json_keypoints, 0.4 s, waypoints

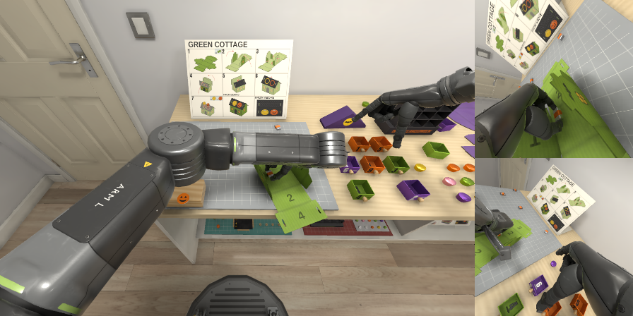R 473 -366 181, -7 13 -99, 87 50 0, 72, tips 15 -12 123, 15 106 124, 6 44 75, -10 40 66, -21 39 60. L 450 -110 24, -12 32 -94, -94 -33 0, 12, tips 15 -27 124, 15 -66 125, 7 -44 66, -10 -42 59, -22 -41 53. Base. Head 0 45. Camera 108 -4 493, 65 0 -76, 0 -100 0
{"right": {"points": [481.4, -380.8, 300.1, 433.0, -388.4, 181.3, 513.1, -342.8, 181.5], "thumb": [14.9, -12.5, 122.7], "index": [15.1, 105.5, 123.7], "middle": [6.3, 43.8, 74.7], "ring": [-10.1, 40.2, 66.1], "little": [-21.5, 39.4, 59.6]}, "left": {"points": [463.7, -148.5, 137.1, 434.6, -115.1, 24.5, 465.2, -104.2, 24.5], "thumb": [15.0, -27.5, 124.1], "index": [15.0, -66.2, 125.2], "middle": [6.5, -43.7, 65.8], "ring": [-9.7, -41.7, 58.8], "little": [-21.6, -40.8, 53.3]}, "base": [0.0, 0.0, 0.000], "head": [-0.001, 0.787]}

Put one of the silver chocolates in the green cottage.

{"right": {"points": [481.6, -380.8, 300.0, 433.2, -388.4, 181.2, 513.2, -342.9, 181.3], "thumb": [14.9, -12.6, 123.5], "index": [15.1, 105.7, 123.8], "middle": [6.3, 43.9, 74.8], "ring": [-10.4, 40.2, 66.1], "little": [-21.0, 39.7, 59.3]}, "left": {"points": [464.0, -148.5, 137.0, 433.6, -115.5, 24.3, 466.8, -103.7, 24.3], "thumb": [14.9, -24.8, 124.4], "index": [14.8, -68.6, 125.8], "middle": [6.5, -43.8, 66.2], "ring": [-9.8, -41.7, 59.1], "little": [-21.0, -40.8, 53.0]}, "base": [0.0, 0.1, 0.000], "head": [0.001, 0.786]}
